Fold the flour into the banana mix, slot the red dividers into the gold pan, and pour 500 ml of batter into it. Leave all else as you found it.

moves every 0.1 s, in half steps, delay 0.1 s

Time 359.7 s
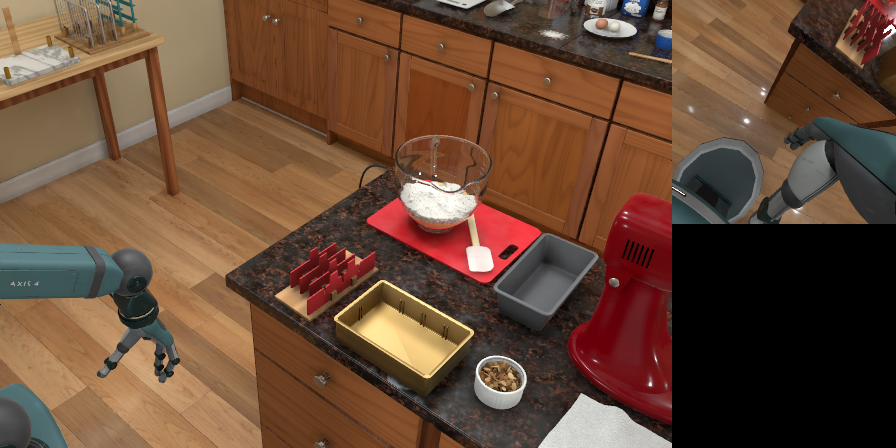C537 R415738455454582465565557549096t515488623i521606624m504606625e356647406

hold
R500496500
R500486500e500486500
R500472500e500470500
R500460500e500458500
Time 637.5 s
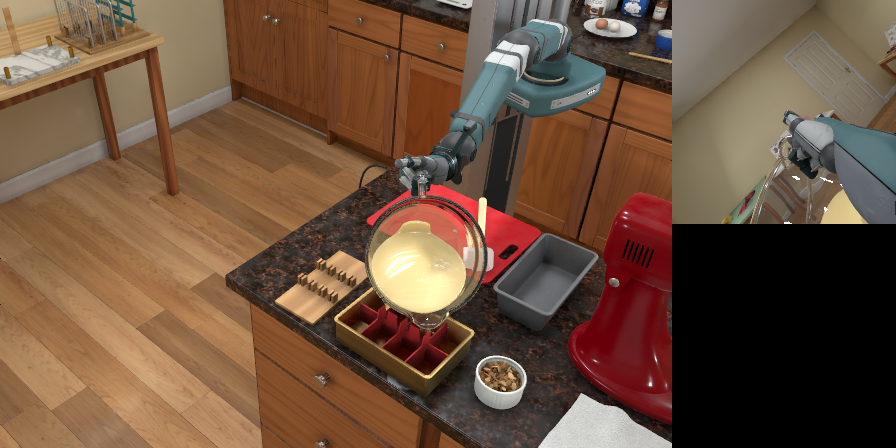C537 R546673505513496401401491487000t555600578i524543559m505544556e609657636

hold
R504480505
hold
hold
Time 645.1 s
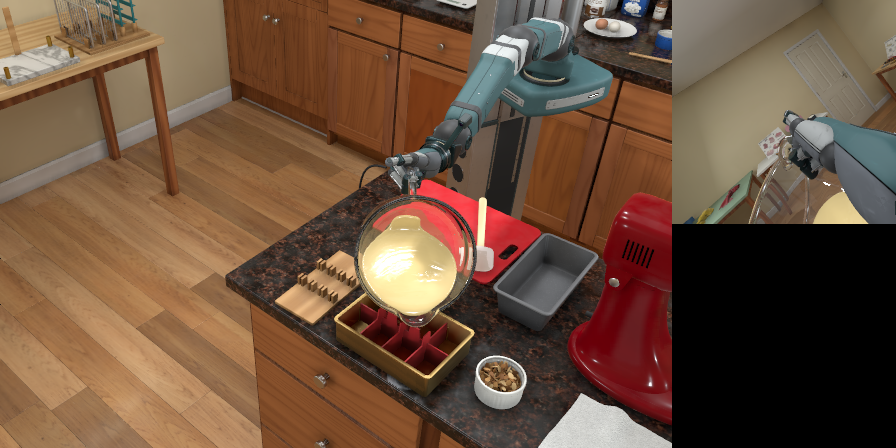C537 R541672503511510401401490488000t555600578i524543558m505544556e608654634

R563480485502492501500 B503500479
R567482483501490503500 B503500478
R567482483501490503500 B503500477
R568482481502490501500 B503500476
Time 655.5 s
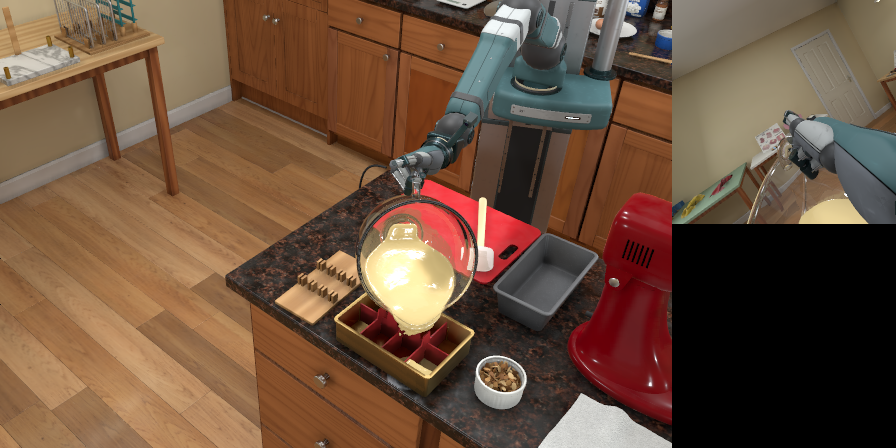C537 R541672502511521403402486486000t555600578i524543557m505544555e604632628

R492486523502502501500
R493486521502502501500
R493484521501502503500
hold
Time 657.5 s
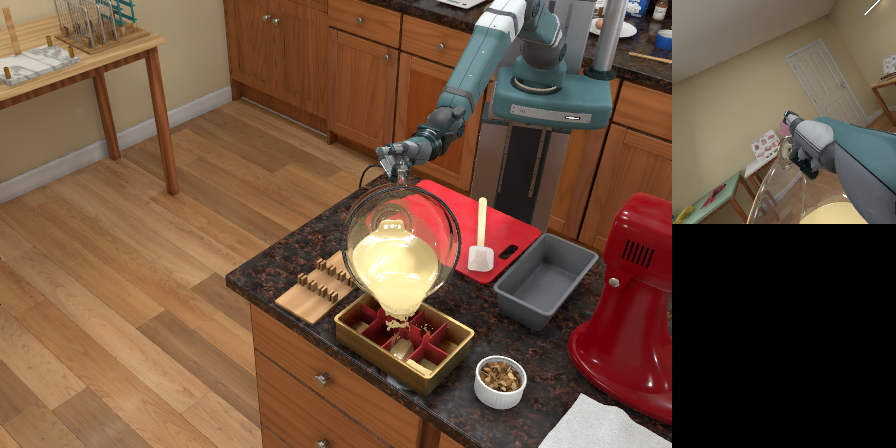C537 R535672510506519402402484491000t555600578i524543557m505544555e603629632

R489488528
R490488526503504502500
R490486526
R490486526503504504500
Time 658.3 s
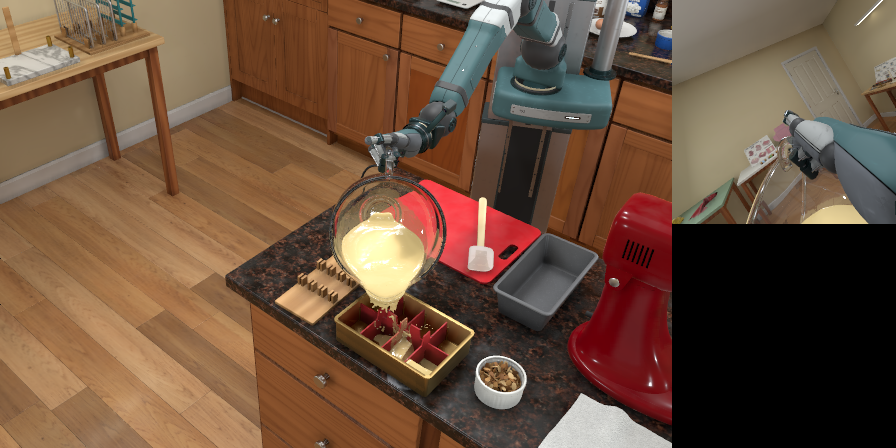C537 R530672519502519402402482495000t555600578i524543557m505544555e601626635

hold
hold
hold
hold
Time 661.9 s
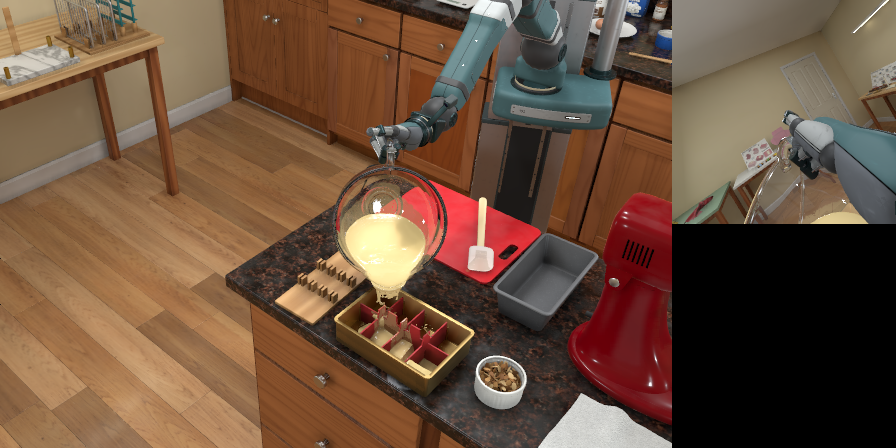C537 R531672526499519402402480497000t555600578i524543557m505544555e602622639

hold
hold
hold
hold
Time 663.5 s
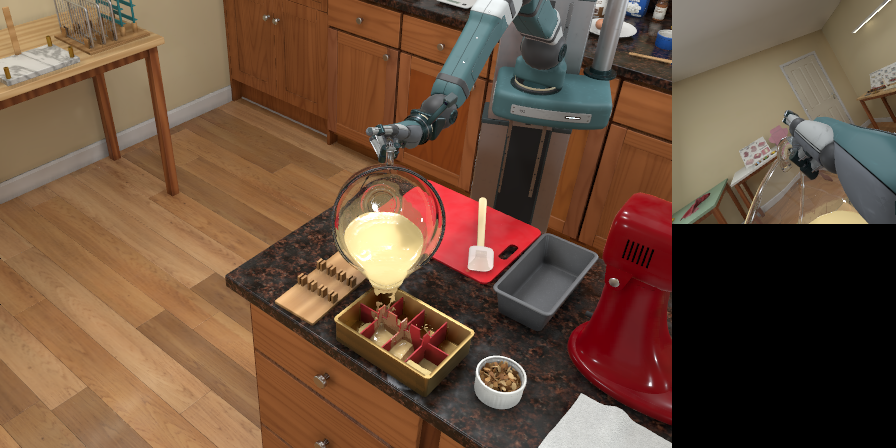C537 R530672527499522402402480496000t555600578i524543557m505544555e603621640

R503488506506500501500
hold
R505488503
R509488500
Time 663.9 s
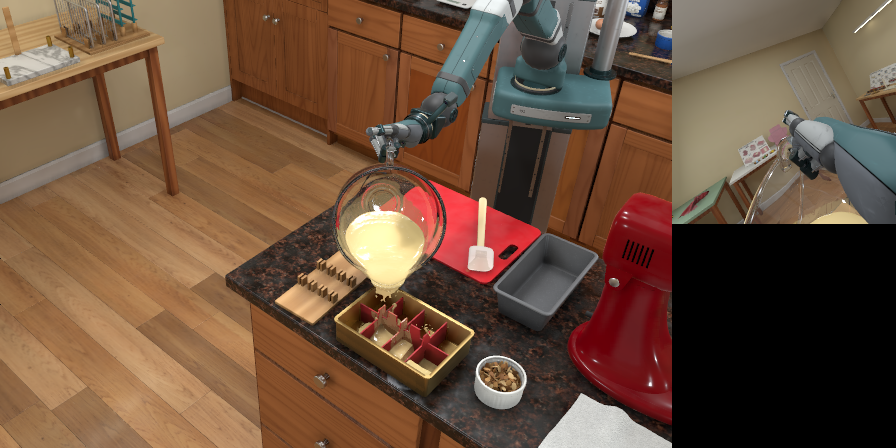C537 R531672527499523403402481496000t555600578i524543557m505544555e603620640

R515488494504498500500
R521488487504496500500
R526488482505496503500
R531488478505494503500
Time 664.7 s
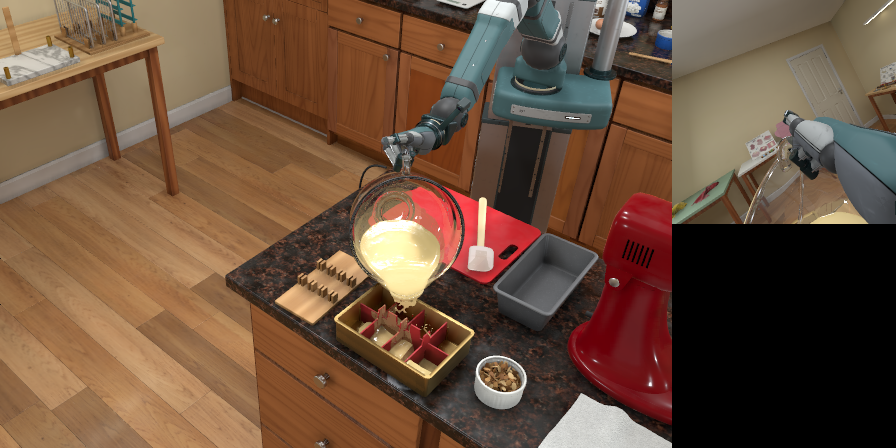C537 R539672519505524403402481490000t555600578i524543557m505544555e605622637

R528488479503494502500
R532486476503494502500
R532486476505494503500
R529486477506494501500
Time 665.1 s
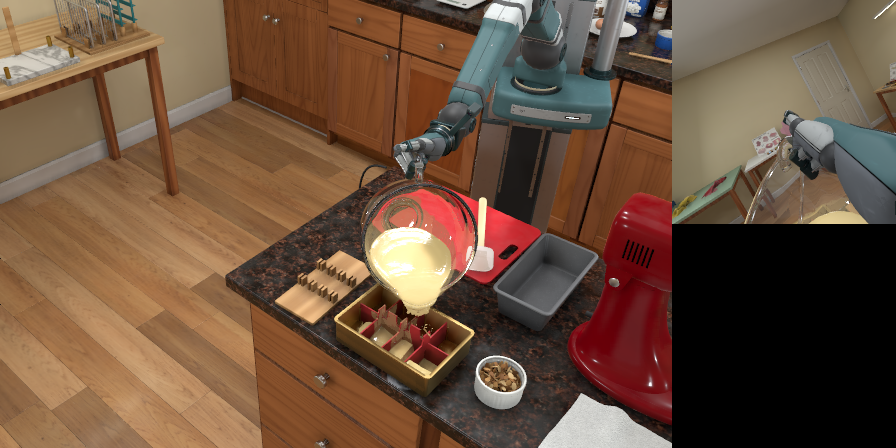C537 R544672513509524403403481486000t555600578i524543557m505544555e607624634

R524486481504496500500
R518486489503496502500
R514486496
R509488500
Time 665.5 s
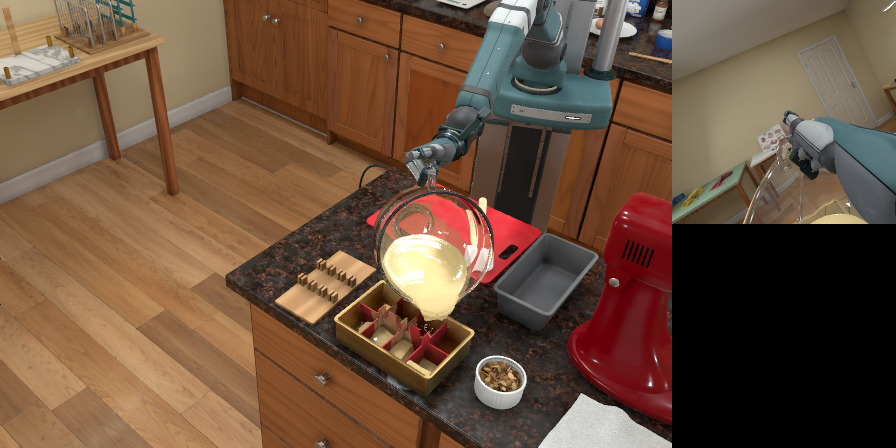C537 R549672507512524404403481483000t555600578i524543557m505544555e608625632

R505486503
R505486503
hold
R504488505
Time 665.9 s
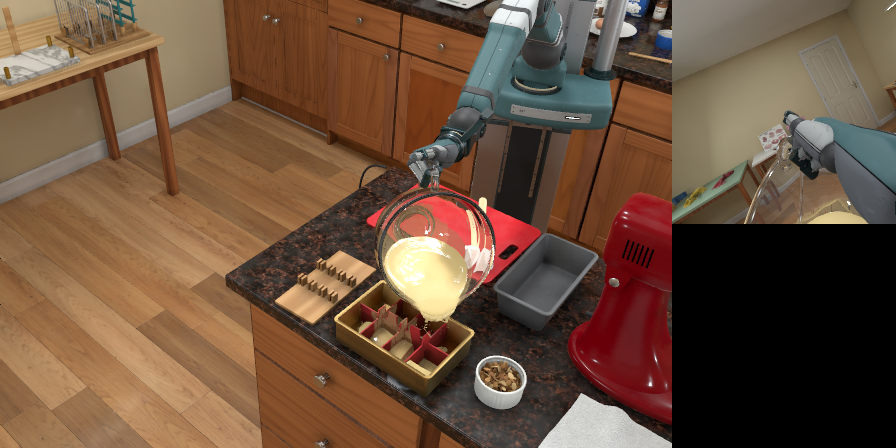C537 R550672506513524404404481482000t555600578i523543557m505544555e608626631

R503488504505500503500
R503488504
R503486504
R504486505
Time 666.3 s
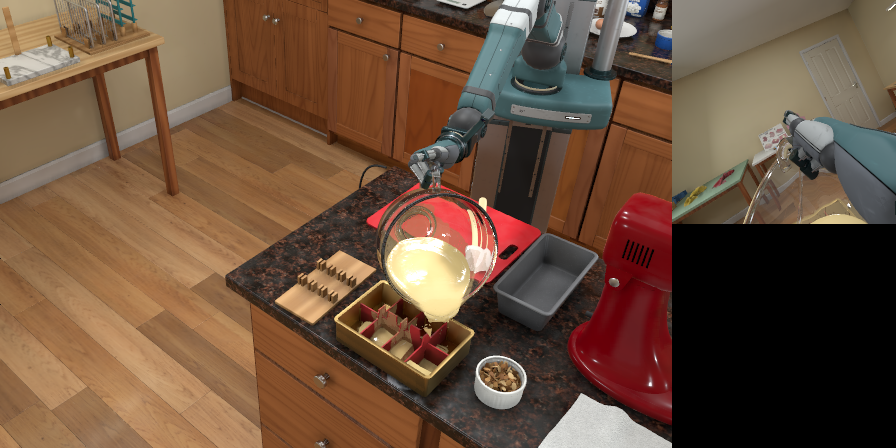C537 R551672506513525404404480482000t555600578i524543557m505544555e608626631

hold
R503488506
R502488505
R502488505
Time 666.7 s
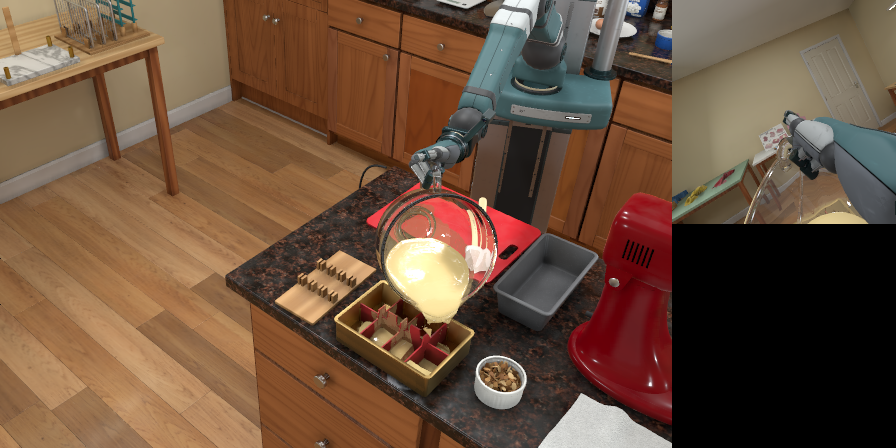C537 R551672505513525404404480482000t555600578i523543557m505544555e608626631

R502488505
hold
hold
hold
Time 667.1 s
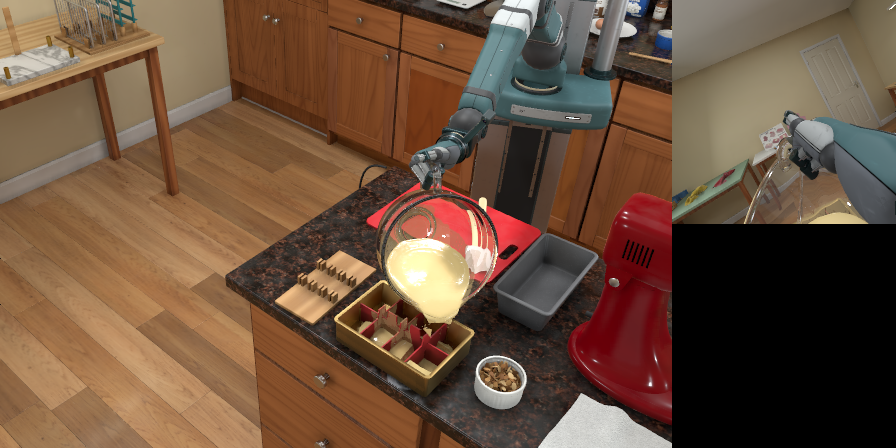C537 R551672505513525404404480482000t555600578i523543557m505544555e608626631

hold
hold
hold
hold
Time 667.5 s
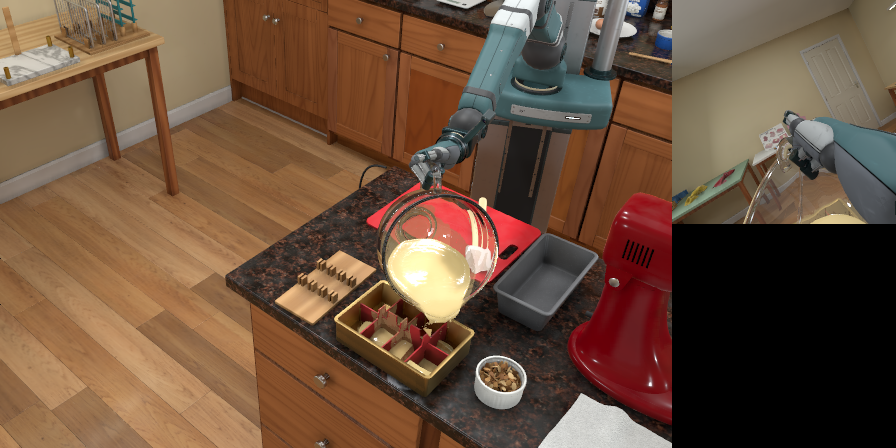C537 R551672505513525404404480482000t555600578i523543557m505544555e608626631

hold
R493488521506502501500
R486488533506504501500
R483486539506504501500
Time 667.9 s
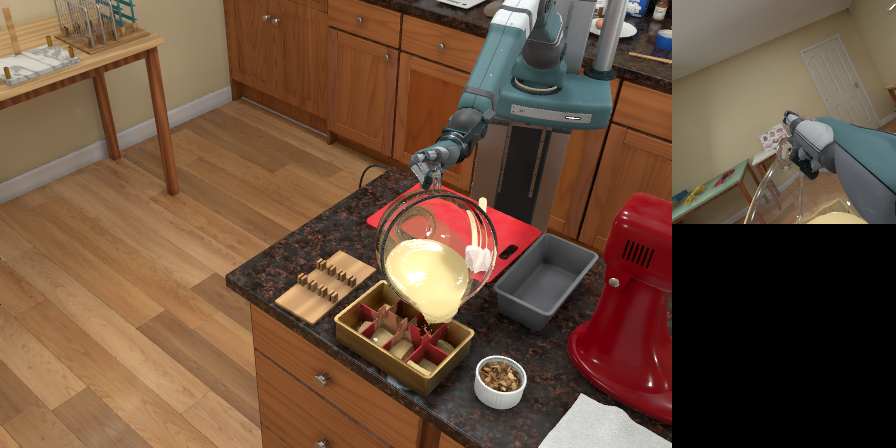C537 R550672506513525404404481482000t555600578i523543557m505544555e608626631

R485486535506504501500
R489486524
R494490515504502500500
R497488510
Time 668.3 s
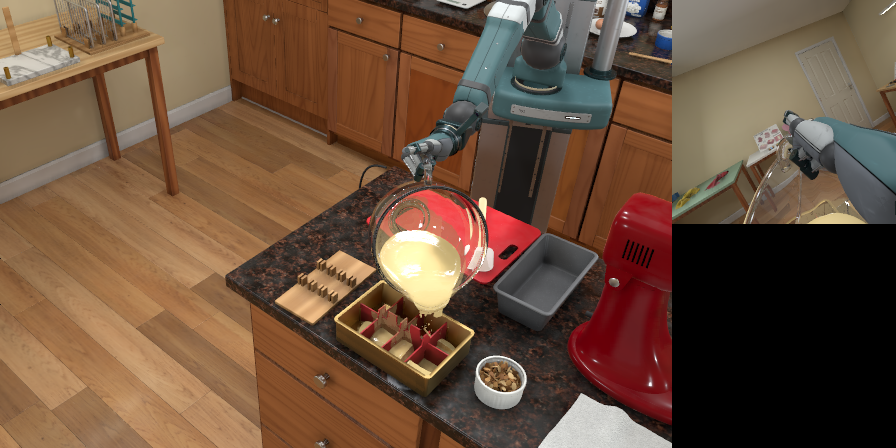C537 R547672512510526404403481484000t555600578i523543556m505544555e608623634

R500486509
hold
R500488509506500501500
R498488508
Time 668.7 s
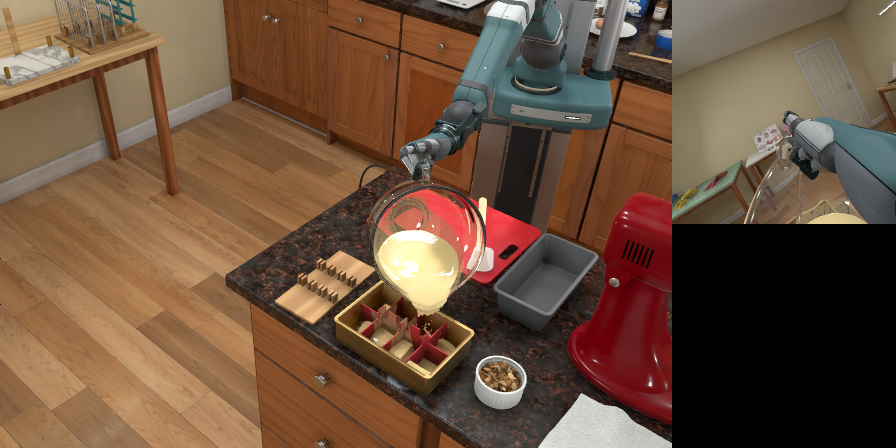C537 R546672512510526404403482485000t555600578i523543557m505544555e608623634

R499488506504500500500
R499488506
hold
hold
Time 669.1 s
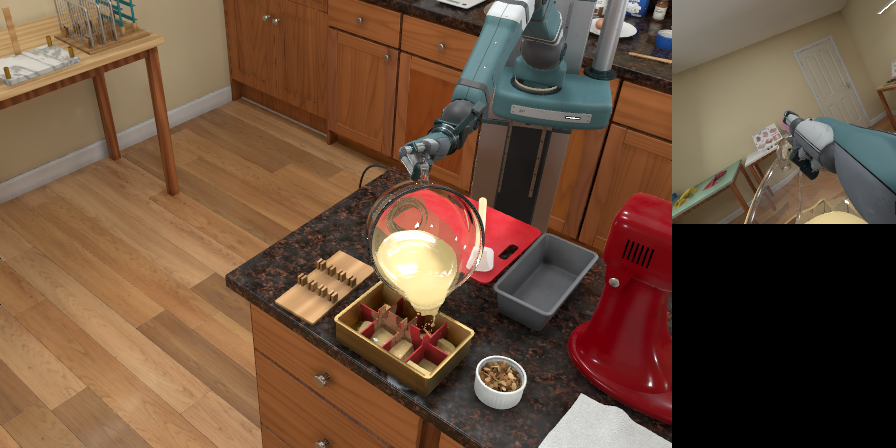C537 R546672512510527404403483485000t555600578i523543557m505544555e607623634

R500488509506500501500
R496488511
R491486516505502503500
R480486528505504503500
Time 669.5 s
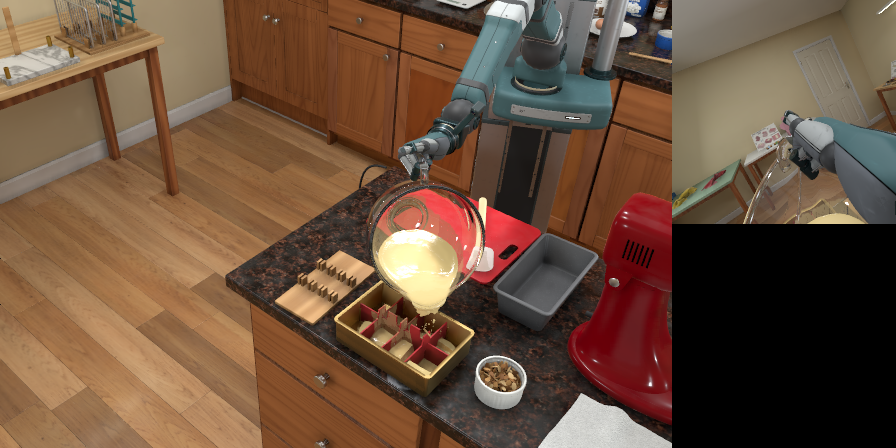C537 R545673512510527404403483485000t555600578i523543556m505544555e607623635

R470486538504506500500
R469488540504506500500
R474490534506506501500
R486488522
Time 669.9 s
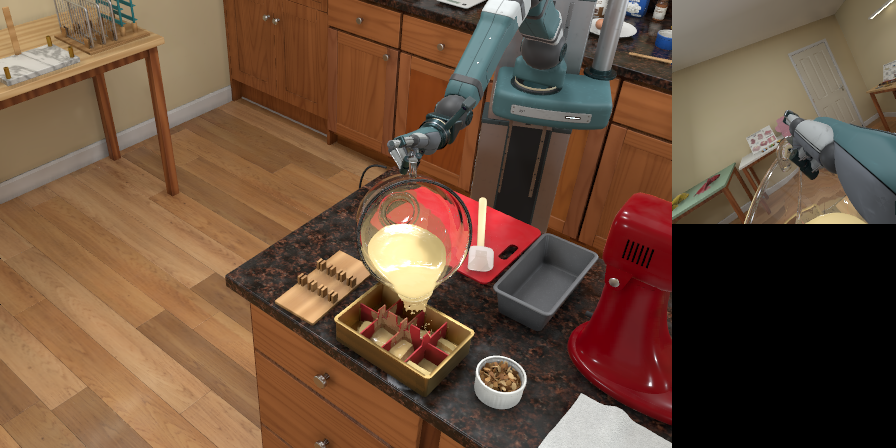C537 R539672519506528404402483489000t555600578i523543557m505544555e606621638

R496488511
R501488507
R501486507
hold
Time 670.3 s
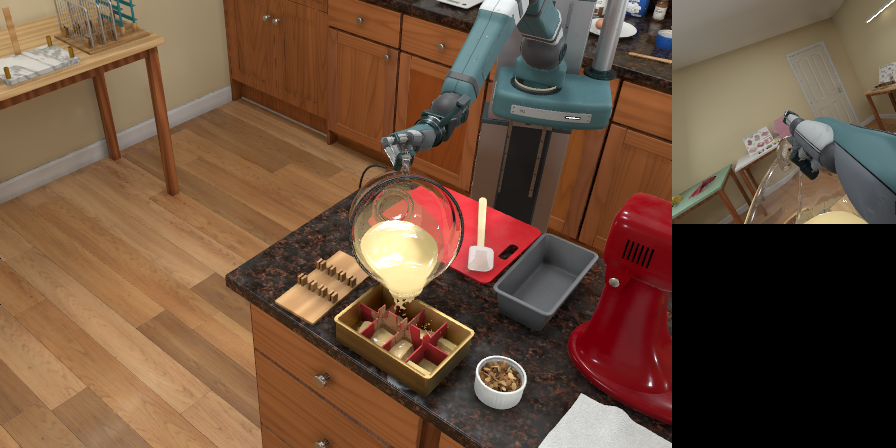C537 R538672520505528404402483490000t555600578i523543557m505544555e605621638

R499488506506500501500
R499488506
hold
hold
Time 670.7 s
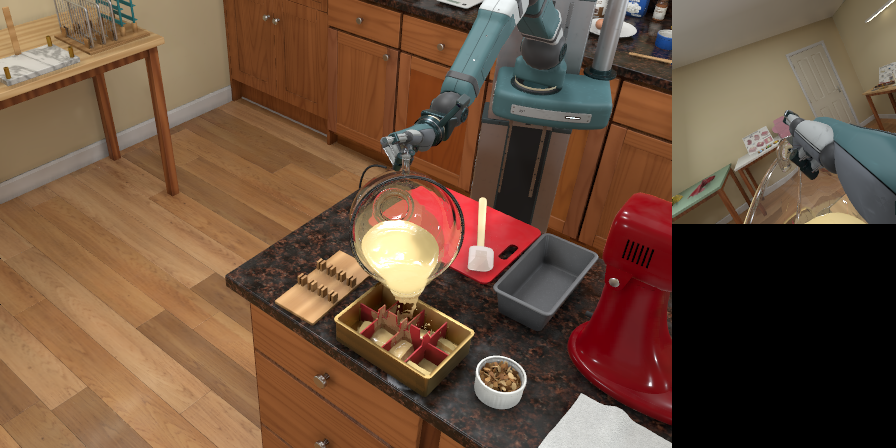C537 R537672520505529404402483490000t555600578i523543556m505544555e605621638

R501486507
R500488509
R497488510
R491488516506502501500
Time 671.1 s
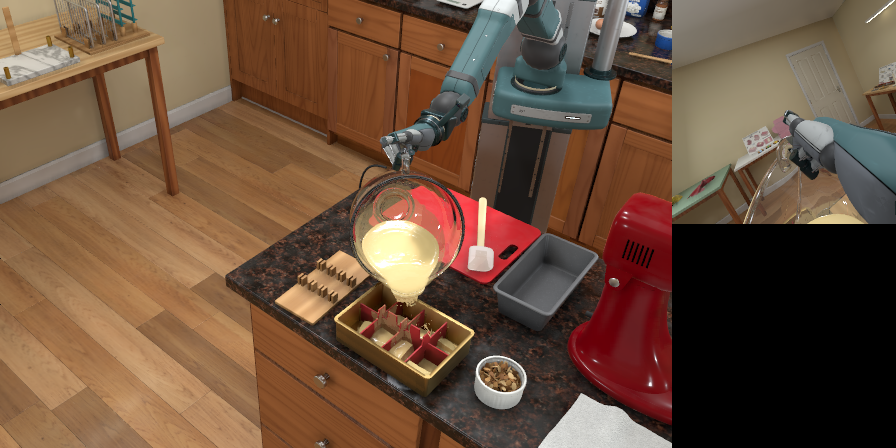C537 R537672520505529404402483490000t555600578i523543556m505544555e605621638

R483486522506504501500
R477486528505504503500
R473488531505506503500
R479488525
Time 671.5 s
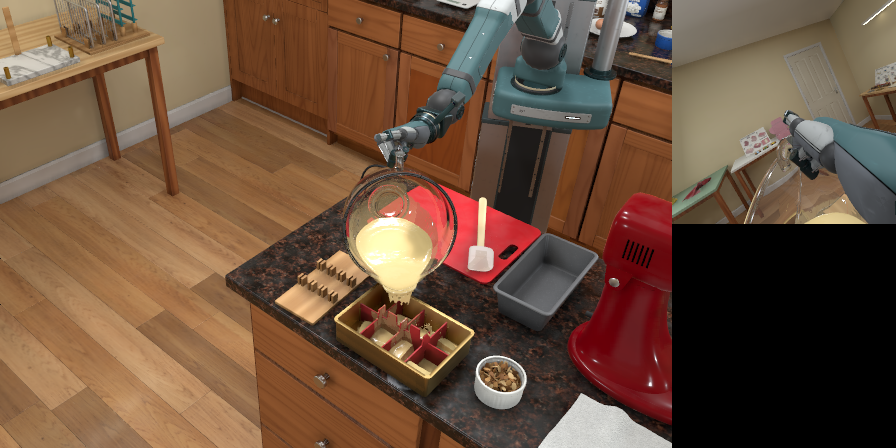C537 R534672523503529404402483492000t555600578i523543556m505544555e605620639

R488488516
hold
R498488508
hold
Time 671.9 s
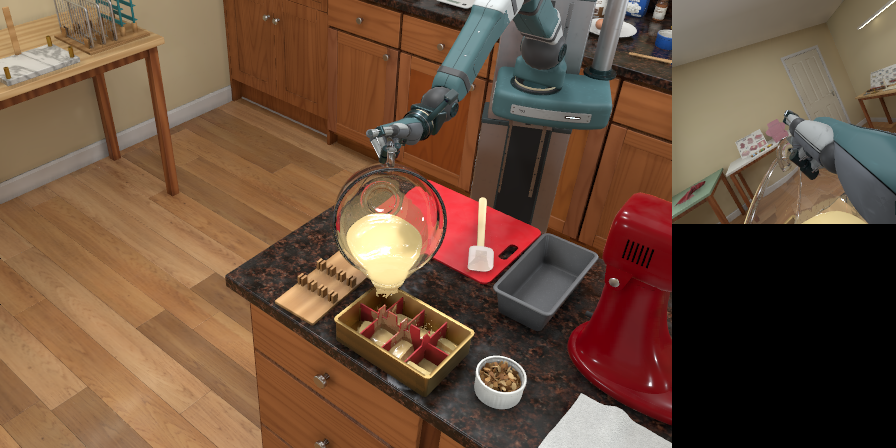C537 R531672525501529404402482494000t555600578i523543556m505544555e604620640

R499488506
R501488507506500501500
hold
hold
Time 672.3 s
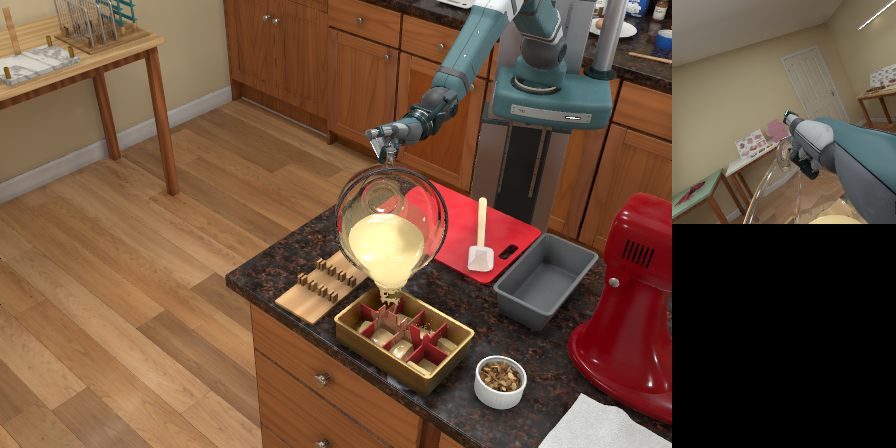C537 R530672525500530405402483494000t555600578i523543556m505544555e603620640

R501488507504500500500
hold
hold
hold
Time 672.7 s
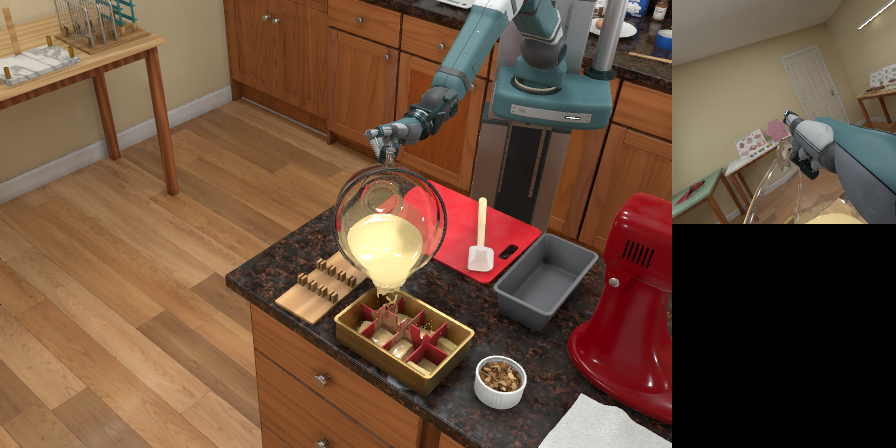C537 R530672525500530405402483494000t555600578i523543556m505544555e603620640

hold
hold
hold
R496488500
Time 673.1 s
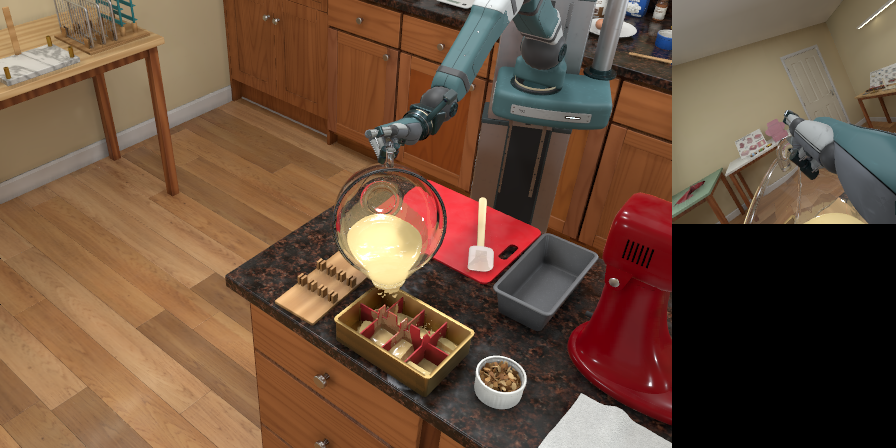C537 R530672525500530405402483494000t555600578i523543556m505544555e603620640

R489490491503500502500
R485492489502500501500
R484490491500502500500
R486488497499502502500
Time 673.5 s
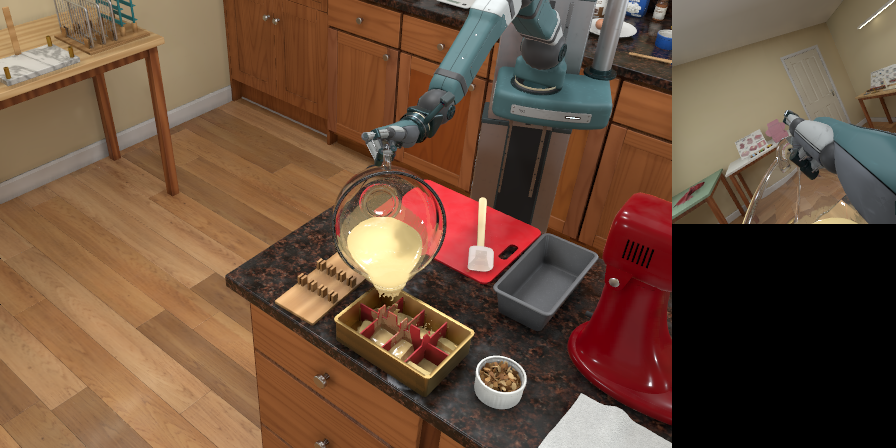C537 R528672523500529404402483494000t555600578i523543556m505544555e602622638

R488486500498502503500
R489488503495502502500
R491488509493502501500
R492488514490502501500
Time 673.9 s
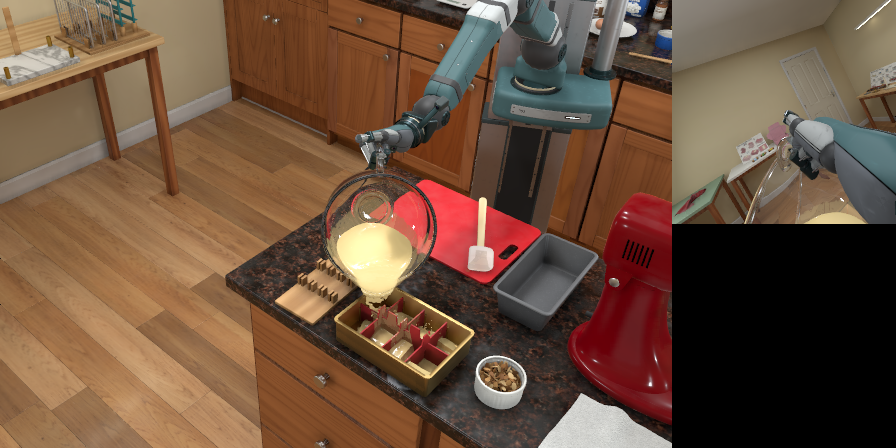C537 R525672521499524403402482496000t555600578i523543556m505544555e600626636

R496488519488502500500
R501490519487502499500
R504488521486500501500
R509490521486500501500
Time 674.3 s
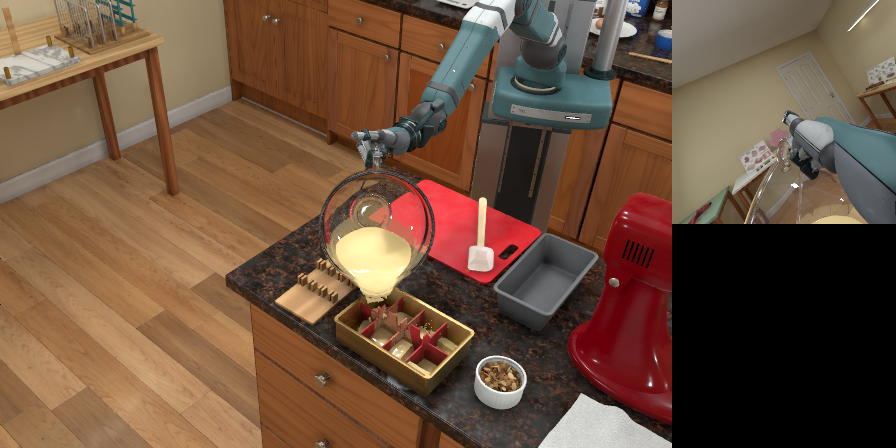C537 R524672523498515401402482499000t555600578i523543556m505544555e599627636

R511490522486500501500
R511490522486500501500
R510490519484500500500
R510490519482498499500
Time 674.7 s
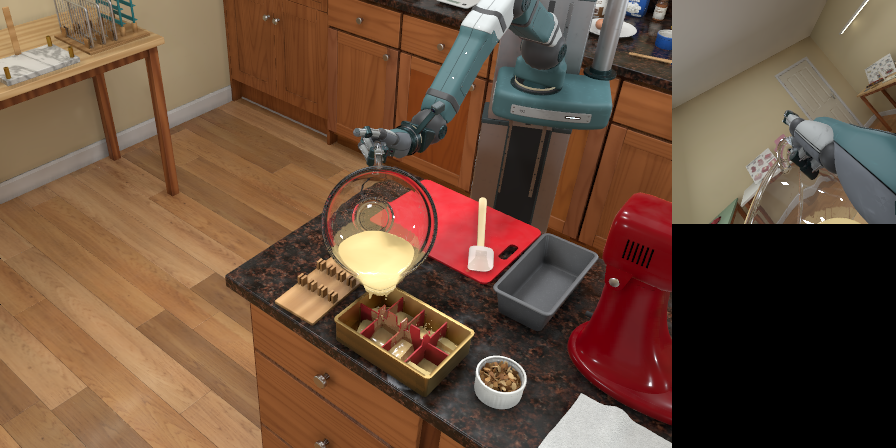C537 R525672527497504400402482502000t555600578i523543556m505544555e598627636

R510490519484498500500
R508488518484498500500
R508488518484498500500
R507488516484498500500
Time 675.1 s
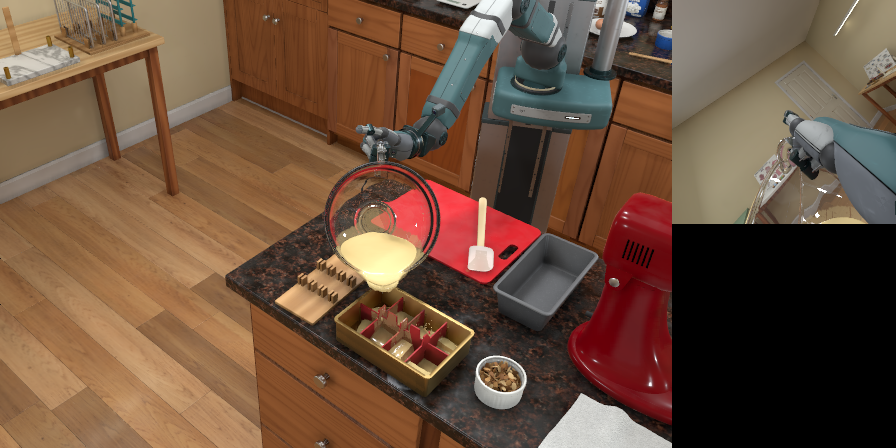C537 R526672530498492400402482503000t555600578i523543556m505544555e598628636

R506490515484498500500
R503490515484498500500
R502490517484498500500
R503490515484498500500
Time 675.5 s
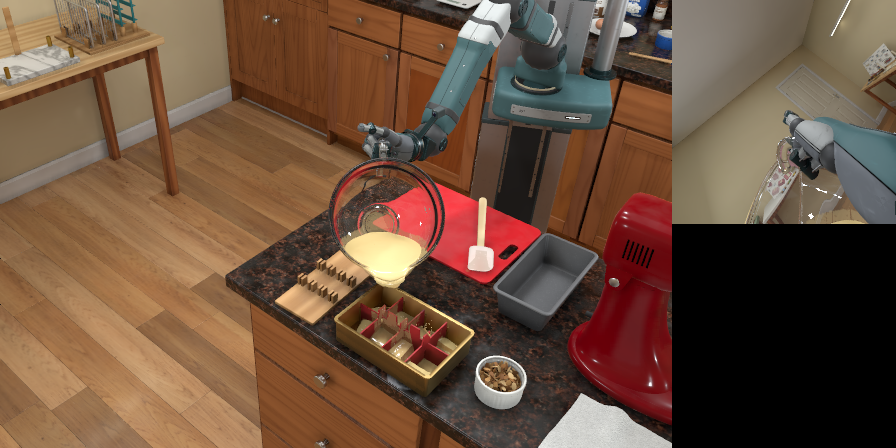C537 R527672533499483401402483504000t555600578i523543556m505544555e597630635

R501490514484496500500
R499492513482496499500
R499492513483496502500
R499492513484496500500
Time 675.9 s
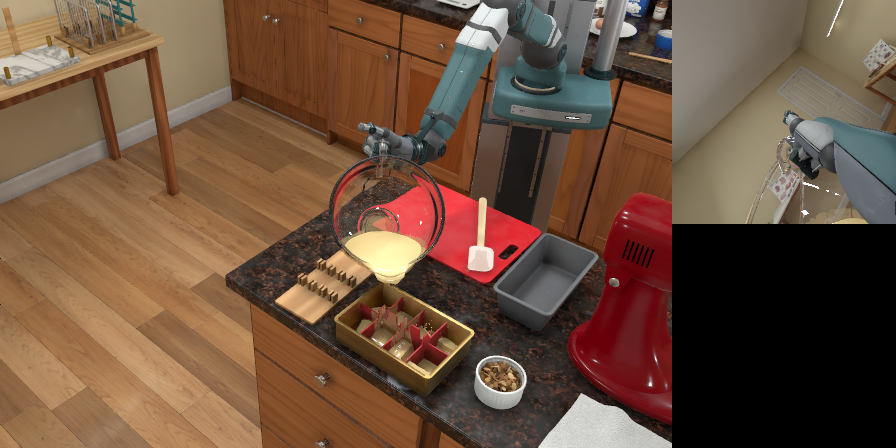C537 R527672535500475403401484504000t555600578i523543556m505544555e596632634

R498492515484496500500
R497490514479496500500
R495490513479496500500
hold
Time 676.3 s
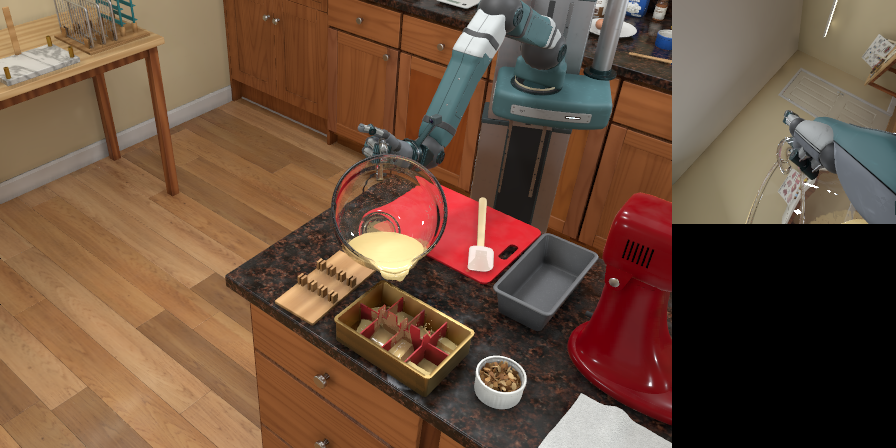C537 R528673537502465406401484504000t555600578i523543556m505544555e594636633

hold
R497486510491500500500
R495486509488500500500
hold
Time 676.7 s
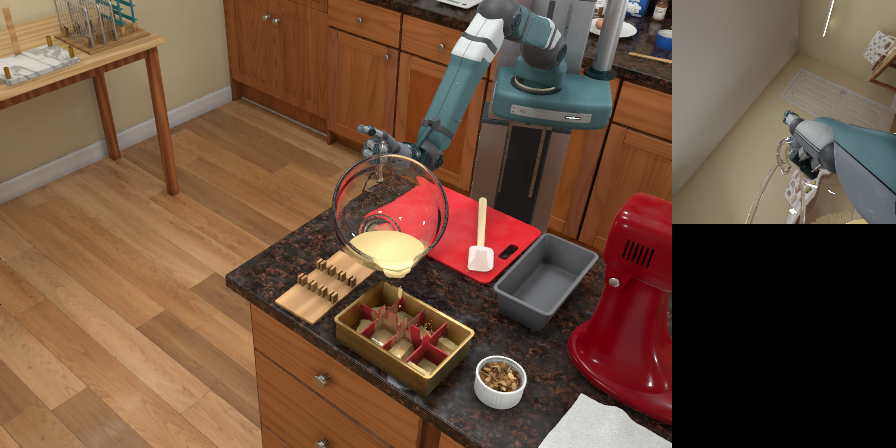C537 R528673537502463407401484504000t555600578i523543556m505544555e594636632

R495488509489500499500
R495488509
hold
hold
